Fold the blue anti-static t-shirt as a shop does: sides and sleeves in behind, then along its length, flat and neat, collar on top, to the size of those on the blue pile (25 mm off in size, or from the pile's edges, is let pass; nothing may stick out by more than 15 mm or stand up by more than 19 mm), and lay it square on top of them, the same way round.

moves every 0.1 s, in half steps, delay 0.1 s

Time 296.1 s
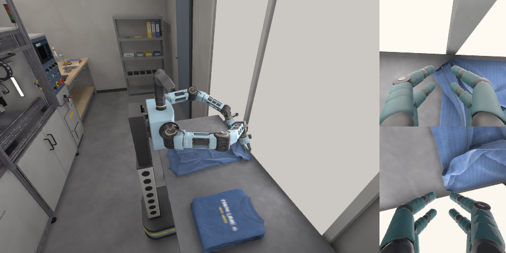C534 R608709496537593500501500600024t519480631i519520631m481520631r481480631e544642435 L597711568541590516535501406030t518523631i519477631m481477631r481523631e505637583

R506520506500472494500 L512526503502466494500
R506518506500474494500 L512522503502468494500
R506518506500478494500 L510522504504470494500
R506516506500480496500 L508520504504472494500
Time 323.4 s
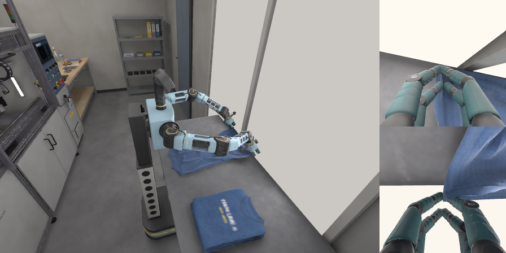C534 R625716493551585514472501596000t519496631i519507633m481503632r481494632e543648434 L599716584548584526547500412000t518502631i519493633m481495633r481510632e504640587

R495500484 L483500519
R495500480 L481500519
R495500480 L481502521e487512523
R495500478e500496490 L481502523e485512523
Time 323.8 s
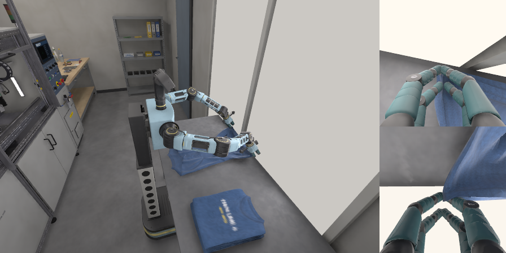C534 R624717491551585514472500596000t519496631i519507633m481503632r481494632e543648431 L597717587548584526547500412000t518502631i519493633m481495633r481510632e502639590

R495502478 L481502523e487510521
R497502478 L481500523e487498517
R495502480 L483500521
R495500482 L485500519
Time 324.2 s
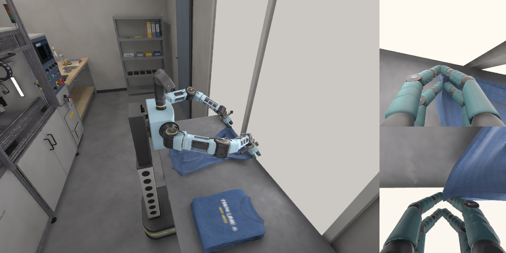C534 R624717487551585514472500596000t519496631i519507633m481503632r481494632e542648428 L594717591548584526547500412000t518502631i519493633m481495633r481510632e499640594

R497500484 L487502517500500500500
R497500488
L492500508
hold
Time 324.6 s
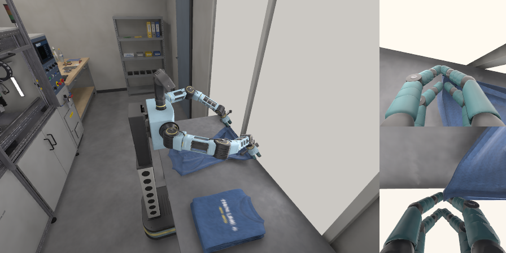C534 R624717485551585515472500596000t518496631i519507633m481503632r481494632e542648426 L593717593548584525547499412000t518502631i519493633m481495633r481510632e498639596

hold
hold
hold
R498500496500500500500
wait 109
R498498502 L502500498502502500500
R498498508 L506500492
